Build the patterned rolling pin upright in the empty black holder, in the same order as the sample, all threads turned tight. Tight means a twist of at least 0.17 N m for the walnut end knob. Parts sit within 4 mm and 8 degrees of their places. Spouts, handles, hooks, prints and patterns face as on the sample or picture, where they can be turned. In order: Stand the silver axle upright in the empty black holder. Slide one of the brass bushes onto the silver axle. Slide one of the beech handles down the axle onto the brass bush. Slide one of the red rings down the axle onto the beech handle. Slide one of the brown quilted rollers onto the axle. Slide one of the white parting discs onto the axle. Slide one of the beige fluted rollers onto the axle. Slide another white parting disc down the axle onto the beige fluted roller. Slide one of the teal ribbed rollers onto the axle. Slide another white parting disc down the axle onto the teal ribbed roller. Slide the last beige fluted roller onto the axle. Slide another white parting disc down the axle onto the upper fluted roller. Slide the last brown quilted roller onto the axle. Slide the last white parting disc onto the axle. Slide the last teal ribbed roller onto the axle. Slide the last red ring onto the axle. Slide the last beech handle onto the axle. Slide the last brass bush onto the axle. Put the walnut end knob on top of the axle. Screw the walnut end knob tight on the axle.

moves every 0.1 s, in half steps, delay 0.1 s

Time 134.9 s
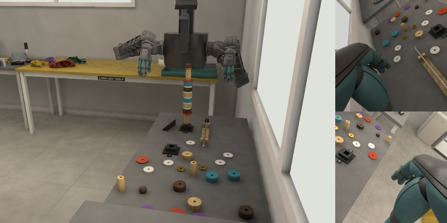C520 R471588663500600500482500402096t515488623i521606624m504606625r487607622e421571752 L588594657500600501517499598096t515512623i521394624m504394625r487393622e627612729

hold
B500500494
B500500479
B500500461
B500500449
B500500449
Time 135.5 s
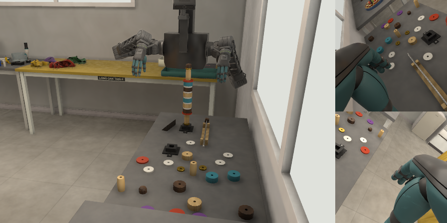C520 R456588670500600500472500404096t515488623i521606624m504606625r487607622e415571764 L572594652500600501527499596096t515512623i521394624m504394625r487393622e618612720

B500500459
B500500477
hold
hold
hold
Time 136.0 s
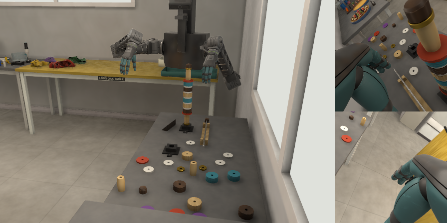C520 R445588677500600500465500406096t515488623i521606624m504606625r487607622e412571774 L559594650501600501535499594096t515512623i521394624m504394625r487393622e610612714

hold
hold
hold
hold
R500498500 L500498500
R500490500e500490500 L500490500e500490500
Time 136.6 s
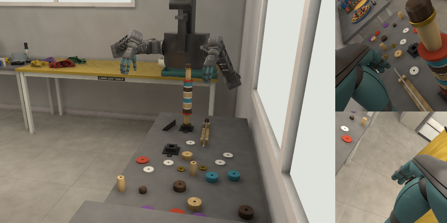C520 R445588677500600500465500406096t515488623i521606624m504606625r487607622e412571774 L560594650500600501535499594096t515512623i521394624m504394625r487393622e611612714

R500478500e500478500 L500478500e500478500
R500468500e500468500 L500468500e500468500
R500460500e500462500 L500460500e500462500
R500452500e501456498 L500452500e499454498
R500450500e501454498 L500450500e499452498
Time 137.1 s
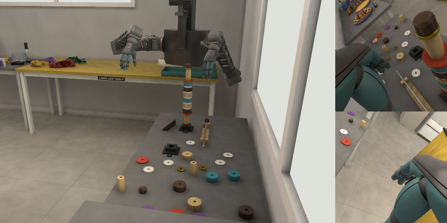C520 R445578677500600500465500406096t515488623i521606624m504606625r487607622e412562773 L560584650500600501535499594096t515512623i521394624m504394625r487393622e610603714

R500452500e500454500 L500452500e499454498
R500458500e500456500 L500456500e498458499
R500460500e500458500 L500458500e500458500
R500458500e500458500 L500458500e500458500
R500456500e500458500 L500458500e500458500
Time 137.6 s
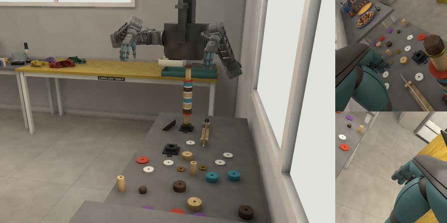C520 R445566677500600500465500406096t515488623i521606624m504606625r487607622e412550773 L560572650500600501535499594096t515512623i521394624m504394625r487393622e610591714

R500460500e500458500 L500460500e500458500
R500460500e500458500 L500458500e500458500
R500460500e500460500 L500460500e500458500
R500458500e500460500 L500458500e500458500
R500458500e500458500 L500458500e500458500
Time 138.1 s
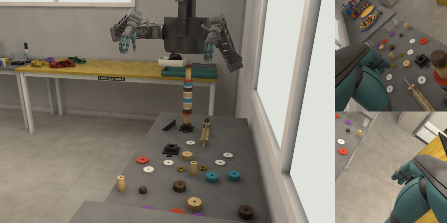C520 R445555677500600500465500406096t515488623i521606624m504606625r487607622e412539773 L560561650500600501535499594096t515512623i521394624m504394625r487393622e610580714

R500458500e500458500 L500458500e500458500
R500460500e500458500 L500460500e500458500
R500458500e500458500 L500458500e500458500
R500456500e500458500 L500458500e500458500
R500458500e500458500 L500460500e500458500
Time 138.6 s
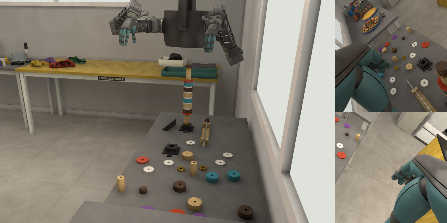C520 R445543677500600500465500406096t515488623i521606624m504606625r487607622e412528773 L560549650500600501535499594096t515512623i521394624m504394625r487393622e610568714

R500460500e500458500 L500460500e500458500
R500460500e500458500 L500460500e500458500
R498464499e499462502 L500464500e501462502
R498474499e498468501 L500474500e503468505
R500486500e499480502 L500484500e503480505
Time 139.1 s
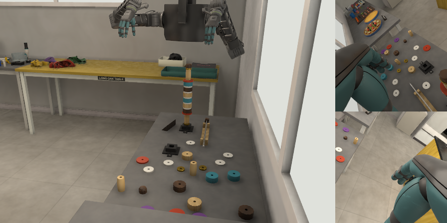C520 R445533677500600500465500406096t515488623i521606624m504606625r487607622e412517774 L560540650500600501535499594096t515512623i521394624m504394625r487393622e611558714

hold
hold
hold
R500496500
hold
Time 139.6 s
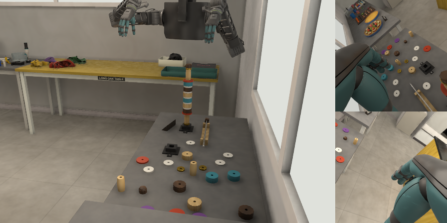C520 R445533677500600500465500406096t515488623i521606624m504606625r487607622e412516774 L560539650500600501535499594096t515512623i521394624m504394625r487393622e611557714

L496496499499500502500
L485484500496502507500e509492496
L474470503492506514500e512488495
L464456505488508522500e497494495
L453446506486508527500
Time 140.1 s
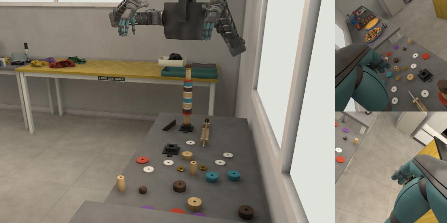C520 R445533677500600500465500406096t515488623i521606624m504606625r487607622e412517774 L554533650491599496538508592096t515512623i521394624m504394625r487393622e611556714

L450442509485510531500
L455442513485510531500
L459444516487510532500
L460444518487510532500
L464446519489510532500
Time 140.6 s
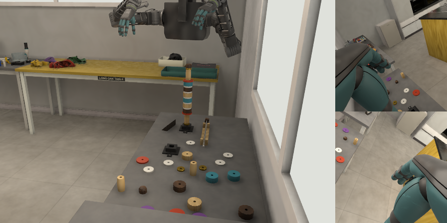C520 R445533677500600500465500406096t515488623i521606624m504606625r487607622e412516774 L541517654461591486540530586096t515512623i521394624m504394625r487393622e604558713

L468450520489512532500
L472452521491512533500
L475454524491510533500
L479458525493510533500
L480462528494512531500
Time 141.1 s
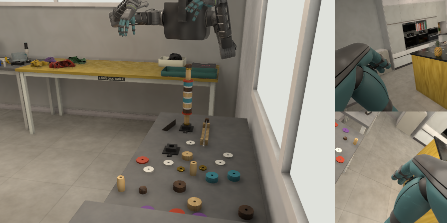C520 R445533677500600500465500406096t515488623i521606624m504606625r487607622e412516774 L532504660434574484536549579096t515512623i521394624m504394625r487393622e596563715

L484466529496512532500
L488474530498512532500
L490480528498514532500
L494486530499514533500e489534532
L496494532501514533500e509538536
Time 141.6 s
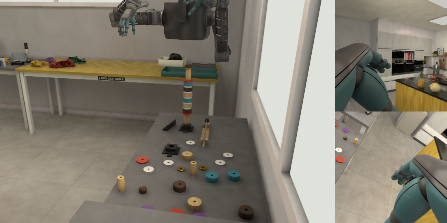C520 R445533677500600500465500406096t515488623i521606624m504606625r487607622e412516774 L528496668414550492528561574096t515512623i521394624m504394625r487393622e590570722

L499504535502514532500e518540540
L501514535504516530500e522544549
L505524536506516531500e526546559
L506538539509518529500e523550568
L507548543511518530500e531550579
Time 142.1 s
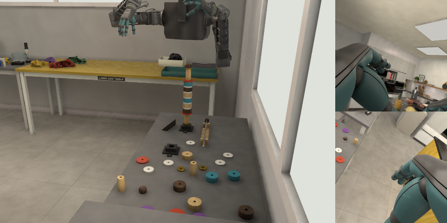C520 R445533677500600500465500406096t515488623i521606624m504606625r487607622e412516774 L528500679403524507521564574096t515512623i521394624m504394625r487393622e596582736

L508558548511520528500e526548590
L511568553514520524500e531542599
L511576559515522523500e538536605
L514580564515522521500e540526608
L515578568516522519500e541518608
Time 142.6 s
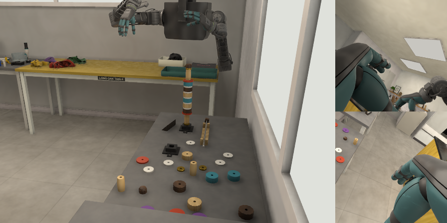C520 R445533677500600500465500406096t515488623i521606624m504606625r487607622e412516774 L532517694403499526520559578096t515512623i521394624m504394625r487393622e606593763

L514574570518522517500e536508607
L518572573519522515500e532500606
L519568575518522517500e535490602
L523564578518520517500e535482600
L526558579518520517500e536474599
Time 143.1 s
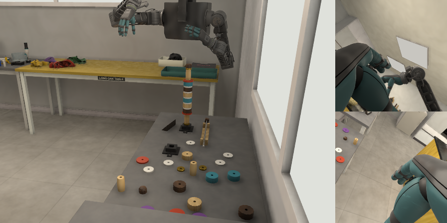C520 R445533677500600500465500406096t515488623i521606624m504606625r487607622e412516774 L537535715412478541527549583096t515512623i521394624m504394625r487393622e616592792

L529552584520520520500e539464595
L531548585520520520500e531458595
L536542584522518520500e511456598
L538536583523516523500e498454599
L539530581523514523500
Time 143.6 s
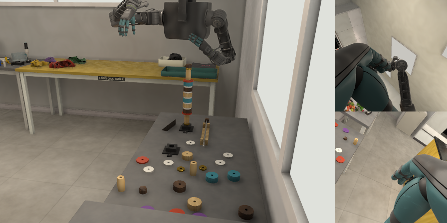C520 R445533677500600500465500406096t515488623i521606624m504606625r487607622e412516774 L547546738425453547532537587096t515512623i521394624m504394625r487393622e621581819

L538522574522512520500
L533514556518508517500
L523510537513504514500
hold
hold
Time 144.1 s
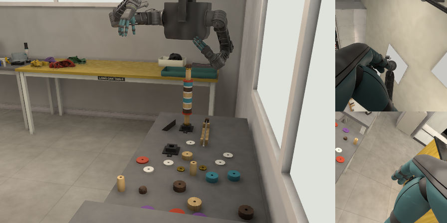C520 R445533677500600500465500406096t515488623i521606624m504606625r487607622e412516774 L555549751435436542532528591096t515512623i521394624m504394625r487393622e620570835

L500500500
hold
L500500500
Rr500497501
Ri501500500m501500500r500476499
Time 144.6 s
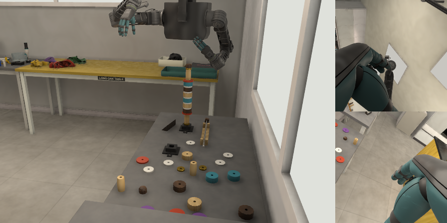C520 R445533677500600500465500406096t515488623i521606624m504606625r487606622e412516774 L555549751436437543532529590096t515512623i521394624m504394625r487393622e620570834

Ri502500500m502500500r501442481
Rr502439455
Ri502500500r503461449
hold
Rr501499485
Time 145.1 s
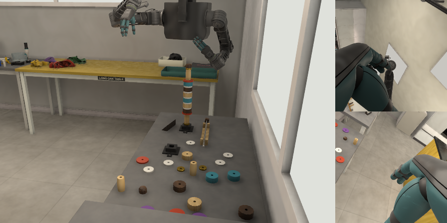C520 R445533677500600500465500406096t515488623i524605624m506606625r490540572e412516774 L555549751436437543532529590096t515512623i521394624m504394625r487393622e620570834

Rr500500494
hold
R504502499501500496500
R511508499501498490500
R521514499500498484500
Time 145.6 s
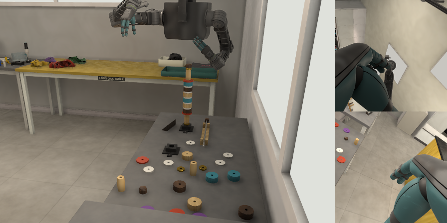C520 R447533676503600501465502406096t515488623i524605624m506606625r490540566e412517774 L555549751436437543532529590096t515512623i521394624m504394625r487393622e620570834

R531520500500498475500e497514505
R540524498501496465500e497516505
R548524500504496455500e496524507
R556520500504498447500e495530511
R560514501504500439500e494534513
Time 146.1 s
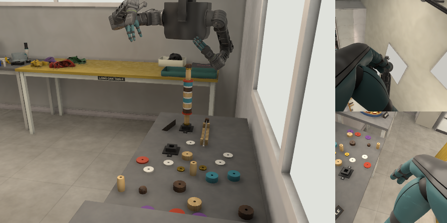C520 R460539676537593503471514405096t515488623i524605624m506606625r490540566e411523775 L555549751436437543532529590096t515512623i521394624m504394625r487393622e620570834

R560504501504504431500e496542514
R556494500508508423500e495542517
R549480501510510418500e497546520
R536466497511514412500e496546522
R519458493515518407500e495544526
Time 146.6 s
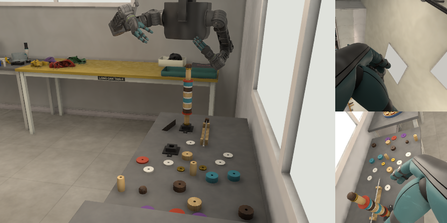C520 R476534676590545502483538409096t515488623i524605624m506606625r490540566e410534780 L555549751436437543532529590096t515512623i521394624m504394625r487393622e620570834

R495450486518524403500e497548528
R470448480522528402500e501550529
R445452475524530401500e500548531
R417462470526532401500e499544533
R392478469528532402500e501544535
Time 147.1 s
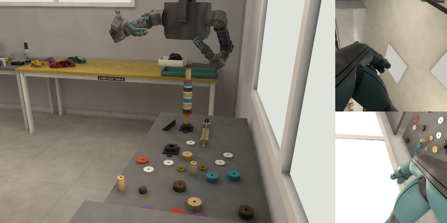C520 R465518669588459476506561421096t515488623i524605624m506606625r490540566e410546788 L555549751436437543532529590096t515512623i521394624m504394625r487393622e620570834

R375496471530534402500e503542536
R365518472533534405500e502538538
R359538479532534409500e503534536
R359556487531534415500e503532536
R365574495532532419500e503530536
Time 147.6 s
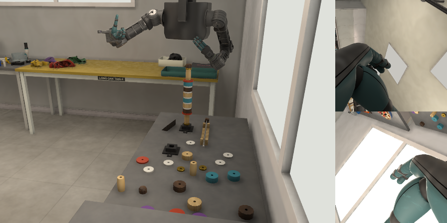C520 R426522662518422440538562432096t515488623i524605624m506606625r490540566e410556798 L555549751436437543532529590096t515512623i521394624m504394625r487393622e620570834

R375584502530530425500e503526534
R390588510528528433500
R405588516525524438500
R420584520523522446500
R437576520520520456500
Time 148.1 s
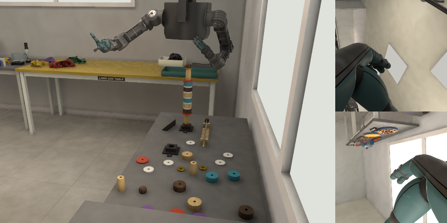C520 R395546664459447425557549434096t515488623i524605624m506606625r490540566e411561806 L555549751436437543532529590096t515512623i521394624m504394625r487393622e620570834

R451564520516516465500
R467552516512512472500
R478534513510508480500
R488518507505504489500
hold
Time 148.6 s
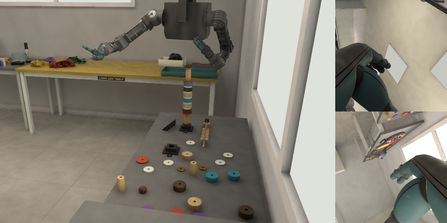C520 R386559669442466426561542433096t515488623i524605624m506606625r490540566e411563809 L555549751436437543532529590096t515512623i521394624m504394625r487393622e620570834

hold
hold
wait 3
R498502501501500498500
R490514506504504493500
R477538515509508482500e506510508
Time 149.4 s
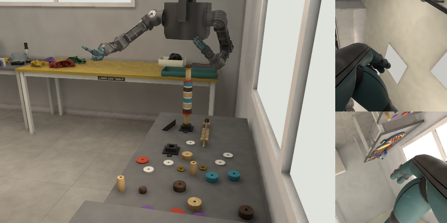C520 R386560669441467426561542433096t515488623i524605624m506606625r490540566e411563810 L555549751436437543532529590096t515512623i521394624m504394625r487393622e620570834

R464564526513514468500e508514517
R456590540518518455500e505512522
R452610556525524445500e505512528
R457628569530526435500e505512535
R469642585534530428500e505512536
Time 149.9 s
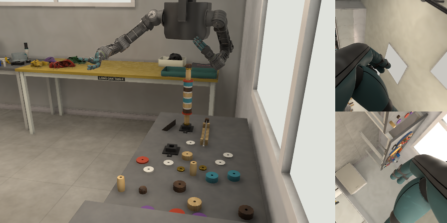C520 R374583679424506435564529428096t515488623i524605624m506606625r490540566e412566816 L555549751436437543532529590096t515512623i521394624m504394625r487393622e620570834

R484648599535530422500e506512541
R502644608536530421500e505510543
R520632613536530421500e505508543
R536614613536528421500e506508541
R547594610533526424500e506504539
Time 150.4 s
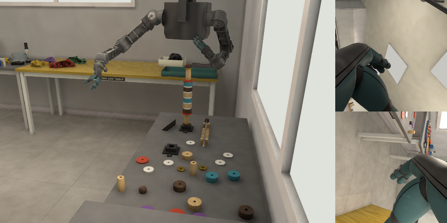C520 R375624709441574468555509417096t515488623i524605624m506606625r490540566e414569828 L555549751436437543532529590096t515512623i521394624m504394625r487393622e620570834

R552572601529522431500e505502536
R552550586527518439500
R547534571522514448500
R539520554515512459500
R529512539512508472500
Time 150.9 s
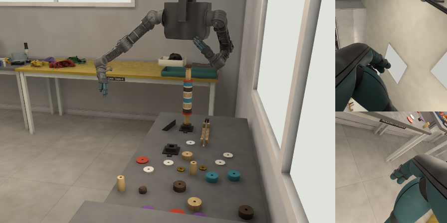C520 R390640733489599496543501409096t515488623i524605624m506606625r490540566e415569836 L555549751436437543532529590096t515512623i521394624m504394625r487393622e620570834

R515504523506504485500
hold
R500500500501500498500
hold
hold
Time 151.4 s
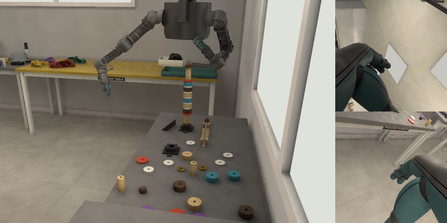C520 R394641737500600500540500408096t515488623i524605624m506606625r490540566e415569837 L555549751436437543532529590096t515512623i521394624m504394625r487393622e620570834

R500500500 B500500501
B504501506
B512502517
B522503530
B531505542
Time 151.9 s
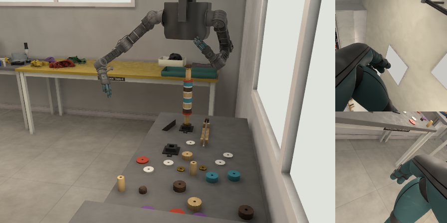C520 R396641730500600500543500410096t515488623i524605624m506606625r490540566e413569827 L556550749434437541529528591096t515512623i521394624m504394625r487393622e618570834

B539505551
B546504560
B552503568
B556500573
B559497576
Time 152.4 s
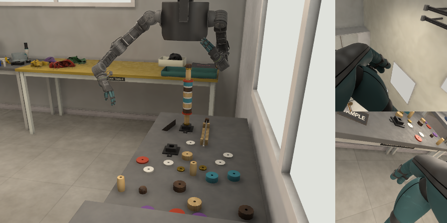C520 R412641678500600500562500421096t515488623i524605624m506606625r490540566e408569773 L565549731427437525509529595096t515512623i521394624m504394625r487393622e605570827

B560494578
B558490577
B555487574
B550485569
B544484562
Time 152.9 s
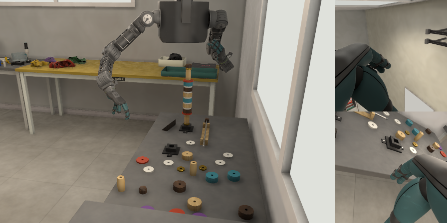C520 R438641622500600500580500440096t515488623i524605624m506606625r490540566e409569720 L573549712423437506484529594096t515512623i521394624m504394625r487393622e588570817

B537485553
B529487543
B521489532
B513493520
B506497509
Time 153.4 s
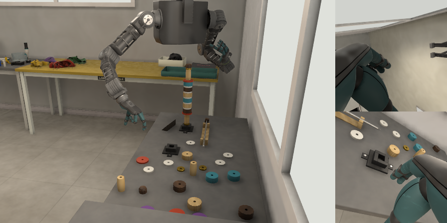C520 R463641587500600500590500456096t515488623i524605624m506606625r490540566e415569676 L577549701423437491466529590096t515512623i521394624m504394625r487393622e571570807

B504497508
B509494516
B518489529
B526484541
B533479552
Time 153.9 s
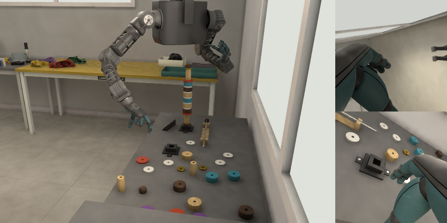C520 R472641577500600500593500463096t515488623i524605624m506606625r490540566e418569659 L578549699424437485460529587096t515512623i521394624m504394625r487393622e564570803

B537473560
B540468567
B542464573
B543459577
B541456578
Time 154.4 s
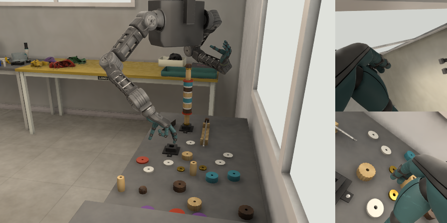C520 R506641543500600500599500486096t515488623i524605624m506606625r490540566e434569607 L579549687430437467440529575096t515512623i521394624m504394625r487393622e538570783

B538455577
B533455574
B528456570
B524459563
B519463555
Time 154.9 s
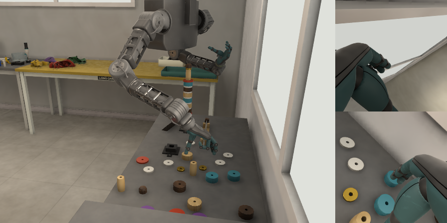C520 R545641516500600500599500514096t515488623i524605624m506606625r490540566e457569560 L575549675441437449422529555096t515512623i521394624m504394625r487393622e510570757

B513470545
B509477534
B506485523
B502493511
hold
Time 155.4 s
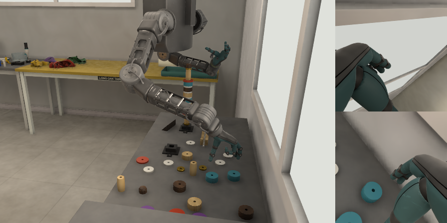C520 R564641507500600500596500527096t515488623i524605624m506606625r490540566e468569542 L572549669449437442415529544096t515512623i521394624m504394625r487393622e498570745

hold
hold
hold
hold
hold
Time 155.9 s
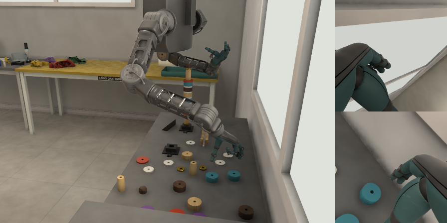C520 R563641508500600500596500527096t515488623i524605624m506606625r490540566e467569543 L572549669449437442415529544096t515512623i521394624m504394625r487393622e498570745

hold
hold
hold
R502502523499502504500t500503501i500496501m500496500
R504506549498504508500t500512501i500485501m500488500
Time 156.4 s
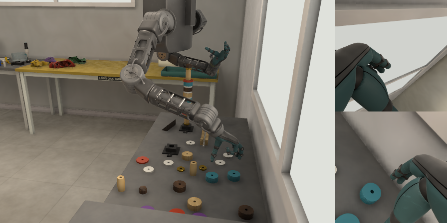C520 R563641509499600499596501527096t515488623i524604625m506606625r490540566e467569543 L572549669449437442415529544096t515512623i521394624m504394625r487393622e498570745

R506510578496502514500m500488500
R507512597495500519500t500513500i500489500m500488500
R509510606494500521500t500511500i500489500m500488500
R509508608494498521500t500513500i500488500m500488500
R509508608494498523500t500514500i500489500m500488500
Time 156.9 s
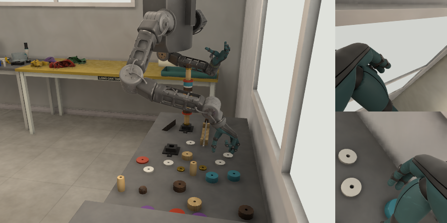C520 R565644535482598495595518526061t515508624i524583626m506586625r490540566e466570545 L572549669449437442415529544096t515512623i521394624m504394625r487393622e498570745

R509508608493502527500t500512500i500488500m500488500
R507506607493508527500t500510500i500488500m500488500
R505504607495514528500t500509500i500489500m500488500
R502504608496518524500t500509500m500495500
R505502607497520520500t500503500m500495500
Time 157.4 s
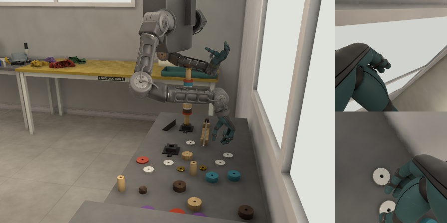C520 R565646563459591492589542516029t515524624i524567626m506569625r490540566e476580553 L572549669449437442415529544096t515512623i521394624m504394625r487393622e498570745

R501502606498520516500t500503500m501497500
R501500606499516512500i500498499m500498499
R501502606499514512500t501509498i499495499m500496499r500501498
R501502606501514513500t500503499i500498499m500498499r500501500
R501502606501514511500t501508498i499497499m500495499r500500498
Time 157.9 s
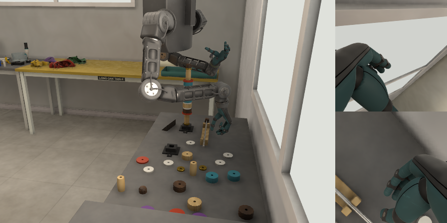C520 R566646592447585499585553502017t516531623i523562625m506564625r490541565e484589567 L572549669449437442415529544096t515512623i521394624m504394625r487393622e498570745

R501502606500514508500t499498501i500503501m500501501r500500501
R500504608500512508500
R500506608502512509500
R501508606502512509500e532514558
R499512603502512509500t500499500e537508547
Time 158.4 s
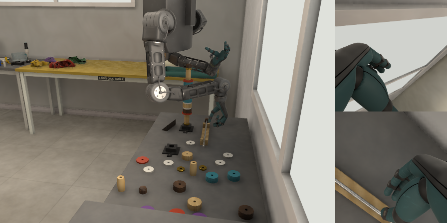C520 R565647621440580506579560492021t515529624i523565626m506565625r490541566e492594583 L572549669449437442415529544096t515512623i521394624m504394625r487393622e498570745

R501520598500510508500e535506549
R500528587500510506500
R499530560
R499526529501504502500
R500514506
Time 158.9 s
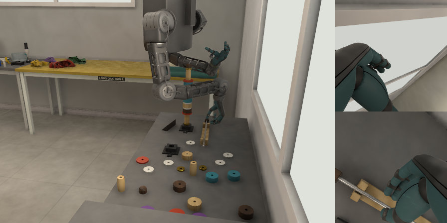C520 R565654640437576511575564487021t515528624i523565626m506565625r490541566e498595594 L572549669449437442415529544096t515512623i521394624m504394625r487393622e498570745

hold
hold
hold
R500502500
R501506498
R501508496501498498500
